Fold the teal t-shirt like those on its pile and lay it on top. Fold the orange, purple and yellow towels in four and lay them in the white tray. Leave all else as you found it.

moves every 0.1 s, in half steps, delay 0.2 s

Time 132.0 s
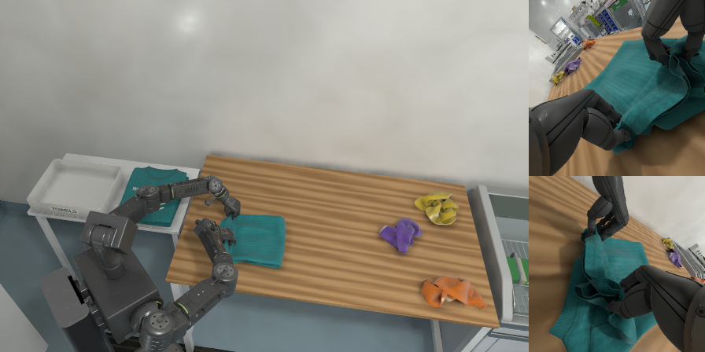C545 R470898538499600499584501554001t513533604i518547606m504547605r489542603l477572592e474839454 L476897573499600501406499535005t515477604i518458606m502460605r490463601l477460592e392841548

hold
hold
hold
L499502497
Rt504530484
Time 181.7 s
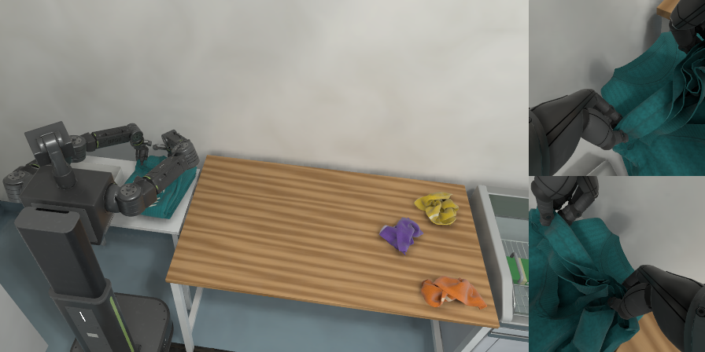C545 R399886642502590456496544590000t516539602i513551606m502547605r489542603l477543592e429805574 L361887651493589455486455412005t510477605i518459605m504460606r489462602l477460592e308816594

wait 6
R500506494507500499500 L508502471509508499500
R499512493515500500500 L500508480517504496500
R499518491522500500500 L494514482523502497500
R498520490524500499500 L490516487524498495500
R498520490526500500500 L495518485526500496500
R498520490524500499500e496518500 L498518484524500495500
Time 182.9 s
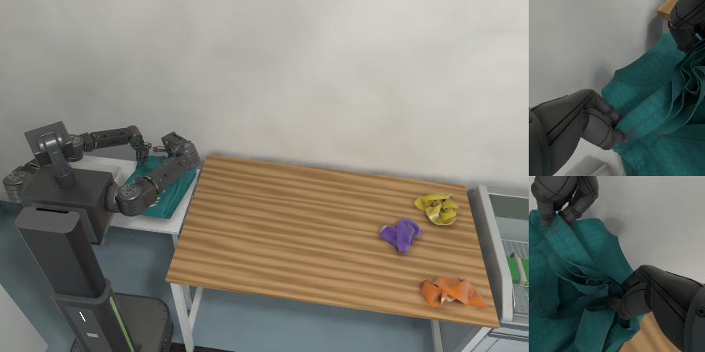C545 R400888642502592462496538592000t516539602i513551606m502547605r489542603l477543592e431805573 L361888651493592462485461409005t510477605i518459605m504460606r489462602l477460592e304816595

R498514490517500501500e487516505 L497512486517502496500e503526493
L496506490510500498500
L493504491
hold
hold
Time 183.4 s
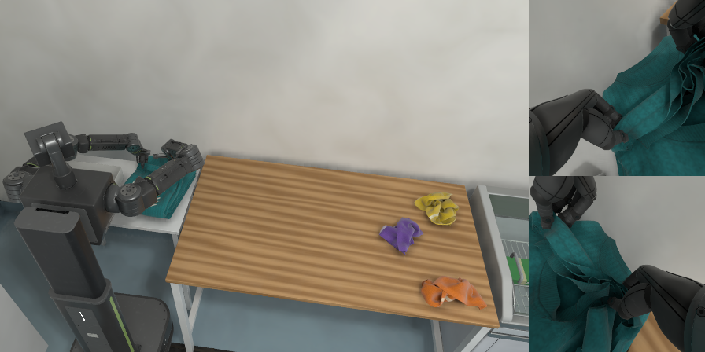C545 R399892642501597475495525597000t516539602i513551606m502547605r489542603l477543592e435805570 L361891651496597475484475404005t510477605i518459605m504460606r489462602l477460592e298817596

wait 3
R499504493 L495506491
R499508493 L495510491
hold
hold
R498502495
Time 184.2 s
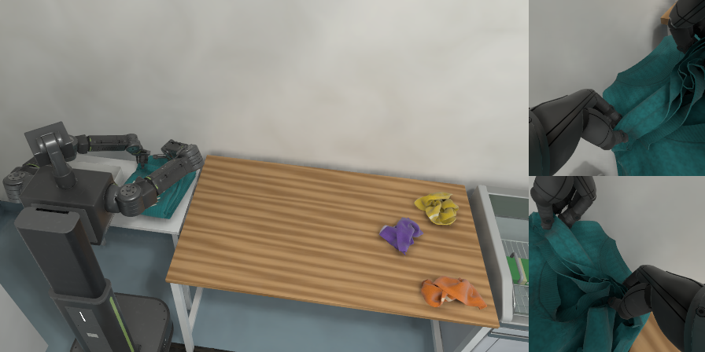C545 R399892642501597475495525597000t516539602i513551606m502547605r489542603l477543592e435805570 L361892651496597476485475404005t510477605i518459605m504460606r489462602l477460592e298818596

hold
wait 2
R499504493
R499508493
hold
hold
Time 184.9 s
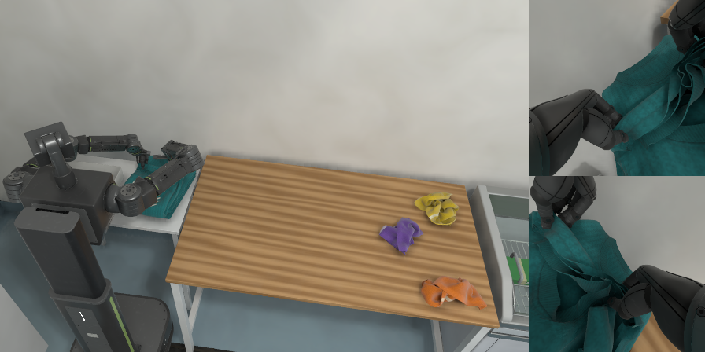C545 R400893642501597475495525597000t516539602i513551606m502547605r489542603l477543592e434805570 L361892651496597476485475404005t510477605i518459605m504460606r489462602l477460592e298818596

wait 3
R498506495
R498510495
hold
Rm502491496
hold
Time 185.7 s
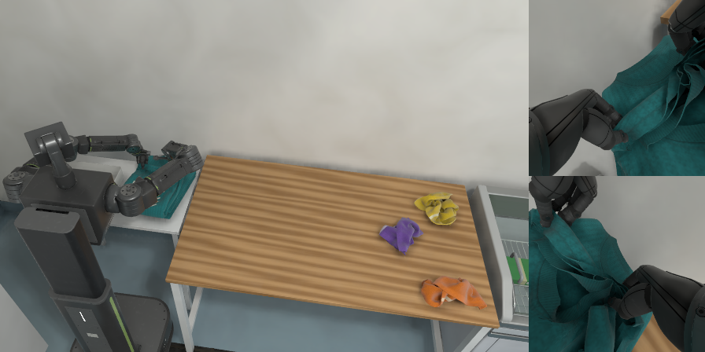C545 R400894642501597475495525597000t516539602i513551606m502547605r489542603l477543592e434806571 L361892651496597476484475404005t510477605i518459605m504460606r489462602l477460592e298818596

hold
hold
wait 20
Ri503479492
hold
hold
